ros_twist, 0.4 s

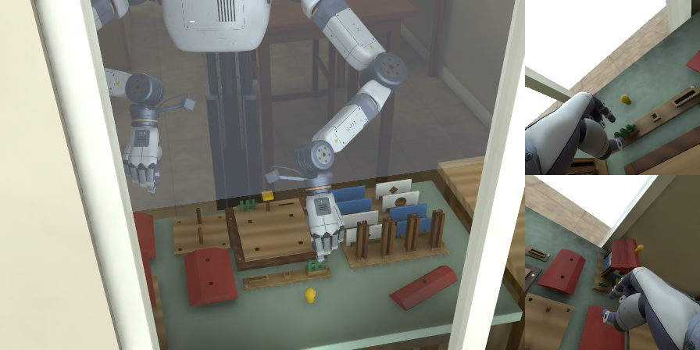R 548 -108 200, 0 0 -100, 100 0 0, 11, tips 15 28 125, 15 65 125, 6 43 74, -10 40 66, -21 39 59. L 617 273 64, 0 0 -100, -97 -24 0, 17, tips 15 -24 124, 15 -69 125, 6 -43 74, -10 -40 66, -21 -39 60. Base. Camera 1729 257 1066, -81 -8 -57, -6 100 -4

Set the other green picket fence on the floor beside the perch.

right_twist: {linear: {x: 0.000, y: 0.000, z: 0.000}, angular: {x: 0.00, y: 0.00, z: 0.00}}
right_gripper: {position: 0.011}
right_thumb: {thumb_x: 0.000, thumb_y: 0.000, thumb_z: 0.000}
right_index: {index_x: 0.000, index_y: 0.000, index_z: 0.000}
right_middle: {middle_x: 0.000, middle_y: 0.000, middle_z: 0.000}
right_ring: {ring_x: 0.000, ring_y: 0.000, ring_z: 0.000}
right_little: {little_x: 0.000, little_y: 0.000, little_z: 0.000}
left_twist: {linear: {x: 0.001, y: 0.001, z: -0.038}, angular: {x: 0.00, y: 0.00, z: 0.00}}
left_gripper: {position: 0.010}
left_thumb: {thumb_x: -0.002, thumb_y: -0.014, thumb_z: -0.001}
left_index: {index_x: 0.000, index_y: 0.011, index_z: 0.000}
left_middle: {middle_x: 0.000, middle_y: 0.000, middle_z: 0.000}
left_ring: {ring_x: 0.000, ring_y: 0.000, ring_z: 0.000}
left_little: {little_x: 0.000, little_y: 0.000, little_z: 0.000}
cmd_vel: {linear: {x: 0.000, y: 0.000}, angular: {z: 0.000}}
